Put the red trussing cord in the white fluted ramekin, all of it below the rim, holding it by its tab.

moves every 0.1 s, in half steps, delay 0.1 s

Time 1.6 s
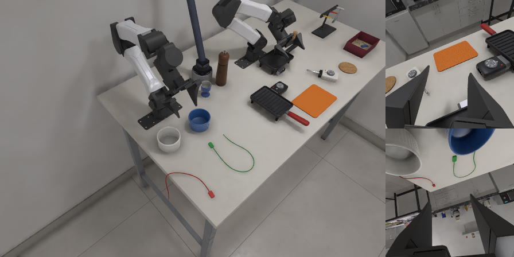C552 R499670402550568447576494565075 L622677495542539418411536472075

hold
R504502486
R512504465500502500500
R524508431501504502500
R543512392501504502500
R557516362498502501500
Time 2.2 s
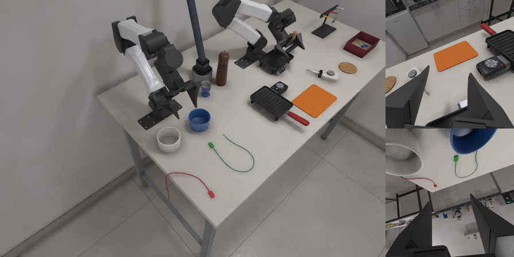C552 R499671398547571447578494562075 L622677495542539418411536472075

R567514342493502498500
R573510332488502495500
R573502326481502493490
R575508325481504493500
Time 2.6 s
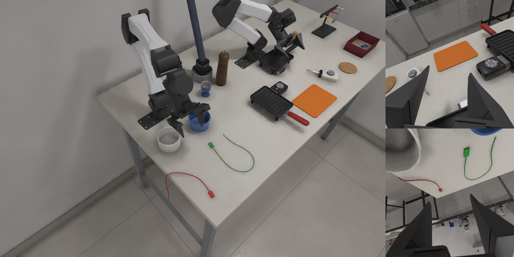C552 R506679380541577451581494559075 L622677495542539418411536472075

R569518327482506495489
R564534333482510497500
R559552341484512501491
R547568357484516503500
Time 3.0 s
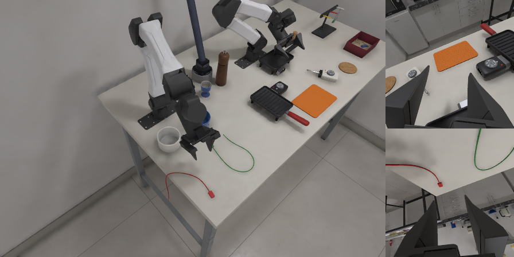C552 R515686360540577449582495557047 L622677495542539418411536472075

R537578377486516502500
R528572403487516500500
R521554428
R517528446
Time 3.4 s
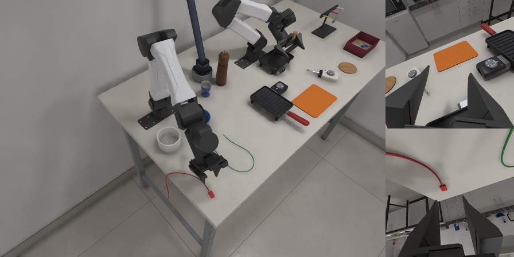C552 R519700347534578448585499553046 L622677495542539418411536472075

R512504458486508494500
hold
hold
R501504483496504499491
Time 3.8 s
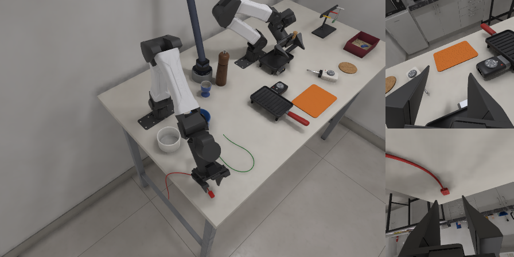C552 R520701343535575444585500552046 L622677495542539418411536472075

R493520483497502503500
R488536481497500509500
R483548480497498511500
R482554483496496514500
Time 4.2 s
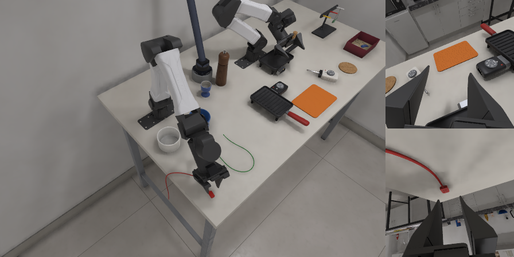C552 R521702342535574443586500552037 L622677495542539418411536472075

R483548485
R484540488497498509500
R487530492
hold
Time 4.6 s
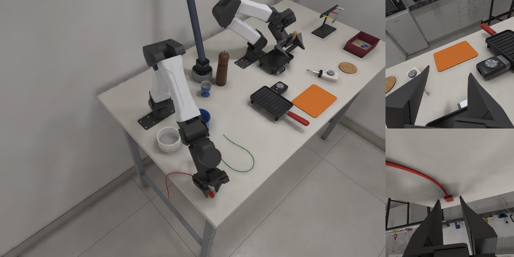C552 R520707340533575443585503553037 L622677495542539418411536472075

hold
R486526496500500506463
hold
hold
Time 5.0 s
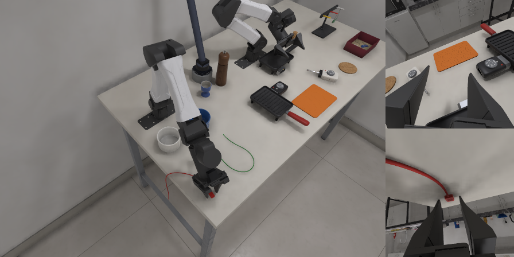C552 R520707339533575442584505553014 L622677495542539418411536472075

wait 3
R490526503
hold
hold
R490506503506494498500
R491484505509490495500
R487442511510490493500
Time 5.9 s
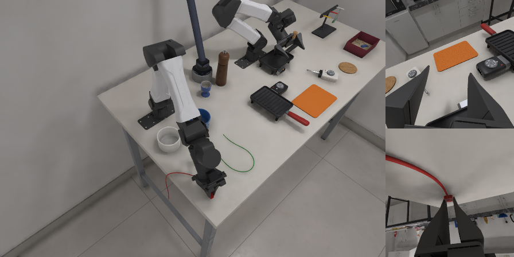C552 R520707339534574442584504554014 L622677495542539418411536472075

R482398516508492493500
R477356526503498495500
R477324533493502492500
R468316544491506492500
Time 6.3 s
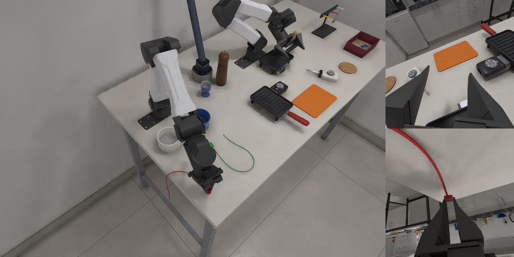C552 R517697341535576445584501555014 L622677495542539418411536472075

R456332558494510494500
R442350569501514496500
R436364575503518497500
R431366579501520497500
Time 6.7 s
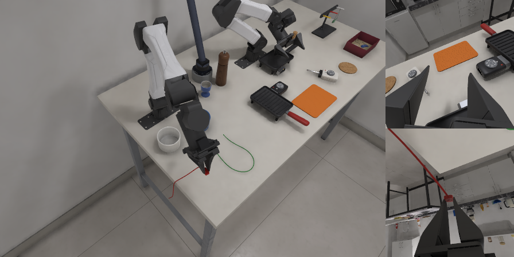C552 R512669347537568437585501552014 L622677495542539418411536472075

R427364582496522495500
R425362582492524494500
R424362583489524493500
R425364580487524492500
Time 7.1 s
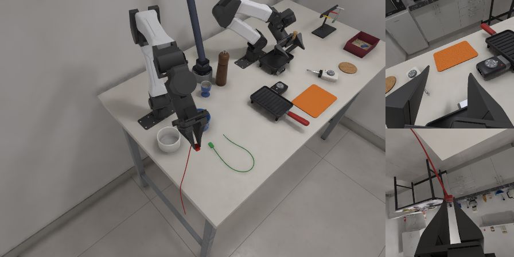C552 R504649356535563430589501545014 L622677495542539418411536472075

R427366580487522492500
R429368579482522491500
R431368579480520490500
R434368577477518488500
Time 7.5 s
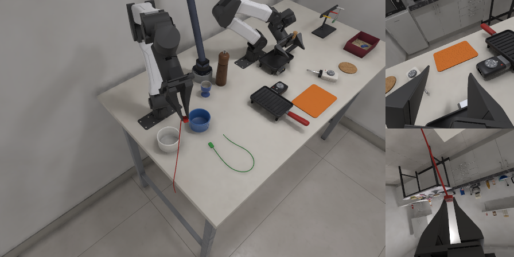C552 R496628365532552421592501538014 L622677495542539418411536472075

R436366577475518489500
R444364574474516489500
R452366572475512489500
R460374565478510490500
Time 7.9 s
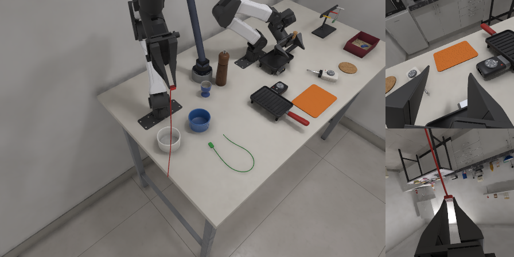C552 R489609373529538412595501532014 L622677495542539418411536472075

R468388556481508491500
R482420543489502493500
R493452536496498495500
R497486524
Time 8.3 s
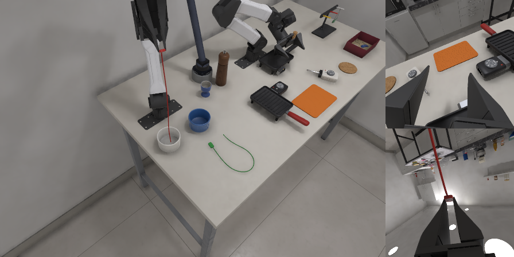C552 R484588381526520406596501527014 L622677495542539418411536472075

R504506520
R506514519511494501500
R505514522
R502510520
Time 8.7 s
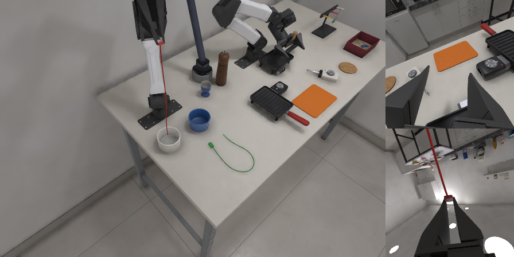C552 R484588383527523406596501528014 L622677495542539418411536472075

hold
hold
R502502514501496497500
hold
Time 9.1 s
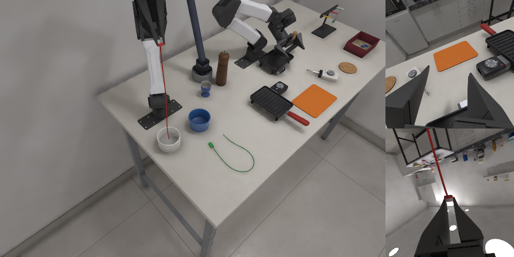C552 R484589384527524407596501528014 L622677495542539418411536472075

hold
hold
hold
hold
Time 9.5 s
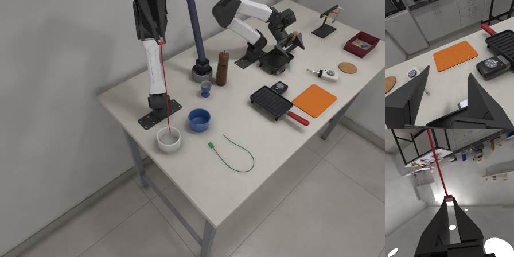C552 R484588384528524407596501529014 L622677495542539418411536472075

hold
hold
hold
hold
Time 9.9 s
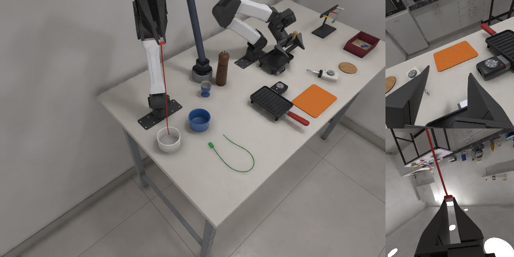C552 R484588384528524407596500529014 L622677495542539418411536472075

hold
hold
hold
hold
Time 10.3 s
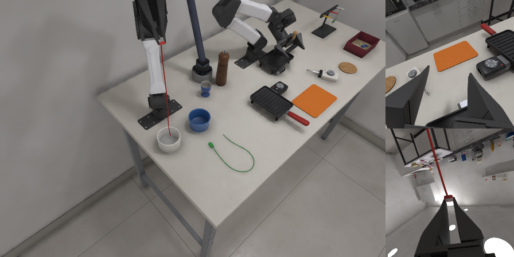C552 R484588384528524407596500529014 L622677495542539418411536472075

hold
hold
hold
hold
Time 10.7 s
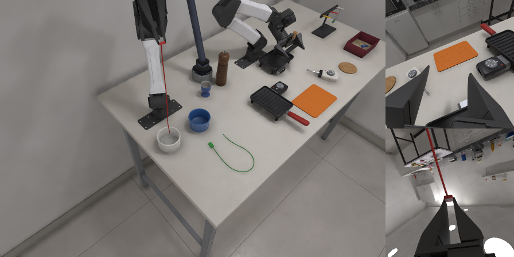C552 R484588384528524407596500529014 L622677495542539418411536472075

hold
hold
hold
hold
hold
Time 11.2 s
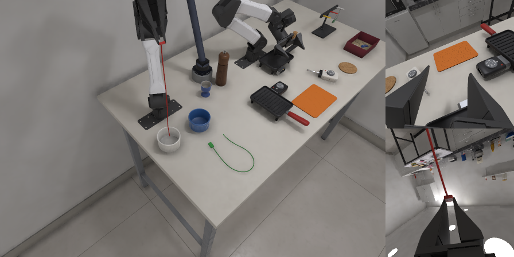C552 R484588384528524407596500529014 L622677495542539418411536472075

hold
hold
hold
R515512500504494501500
R528526489507488502500
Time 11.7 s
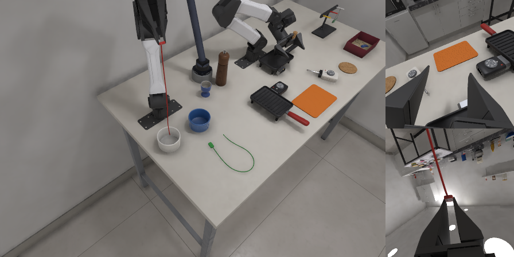C552 R484588384528524407596500529014 L622677495542539418411536472075

R542550474511484503500
R539572456516490505500
R505574448516508503500
R465564448513526502500
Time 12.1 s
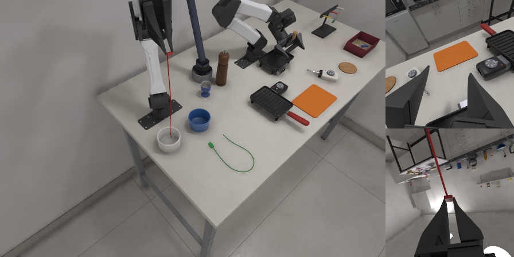C552 R489597382535532412593500537014 L622677495542539418411536472075

R430556459511540503500
R411556470511548503500
R411556505511546503500
R420558540511540503500
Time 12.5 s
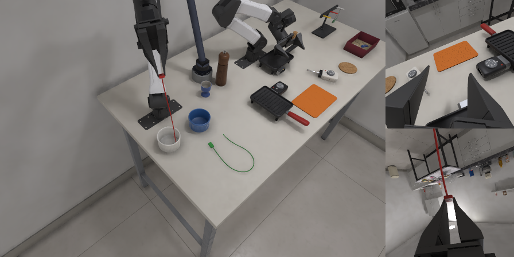C552 R481607376520541411598500521014 L622677495542539418411536472075

R441556571511528503500
R466560592515514501500
R501568590520492502500
R534576573525470505500
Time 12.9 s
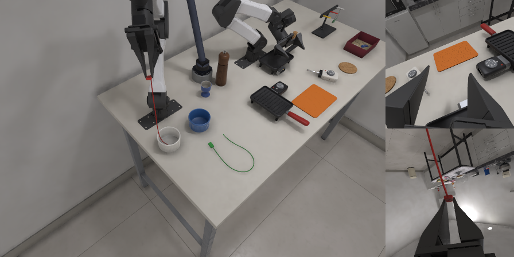C552 R473614386506544411600499507014 L622677495542539418411536472075

R560576557525454507500
R576572541523444507500
R582566528521442508500
R578560515518448509500
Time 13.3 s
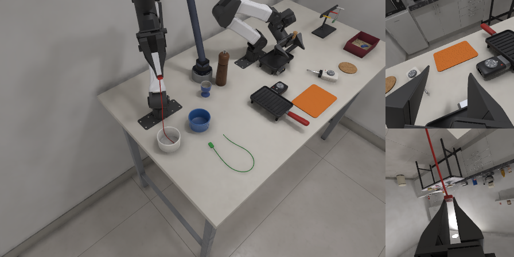C552 R483623392527553420595499531014 L622677495542539418411536472075

R574558489516460510500
R570556457516472510500
R559554416513492508500
R547550384511508507500
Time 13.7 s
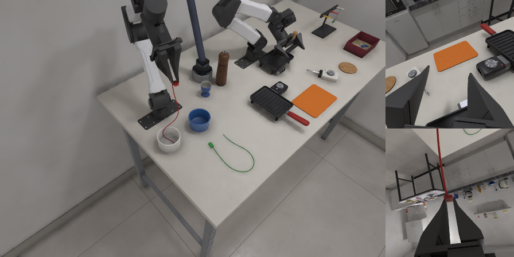C552 R492631393539560431587500549014 L622677495542539418411536472075

R529548367506522505500
R512546366503532501500
R484544377497544499500
R457546392497552499500
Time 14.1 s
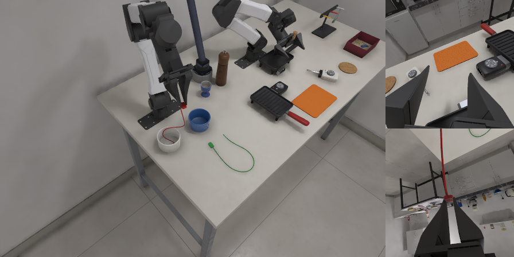C552 R496639377532567434590500544014 L622677495542539418411536472075

R429544422497560499500
R410540453496562499500
R397538478497564499500
R389538500497564499500
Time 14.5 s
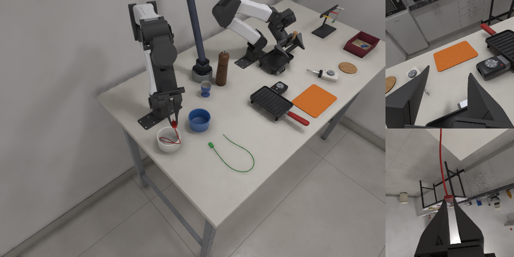C552 R488646367515569429598500521014 L622677495542539418411536472075

R383534522497564499500
R389534541497562499500
R411540564497556499500
R441548584500550500500
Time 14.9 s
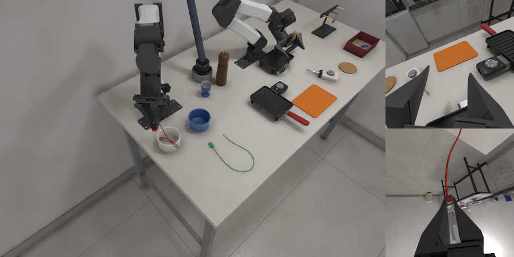C552 R470652371493569428599500490014 L622677495542539418411536472075

R482554596504538499500
R518560597508530498500
R551566576512524498500
R568576550516524499500
